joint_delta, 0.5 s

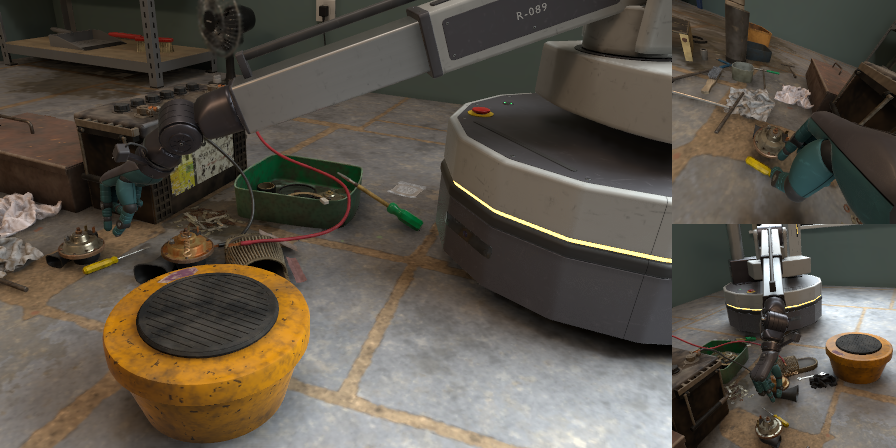R joints 15 70 272 -24 -33 66, 860 -239 78, 28 17 -94, 52 -85 1, 0, tips 15 32 121, 16 59 122, 6 36 85, -9 31 77, -18 32 69. Torso joints 16. Camera 793 685 517, -31 -84 -45, -94 34 3

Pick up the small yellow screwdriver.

R496491514462494573506t499497501i499506501m500500502r500500500l501500501
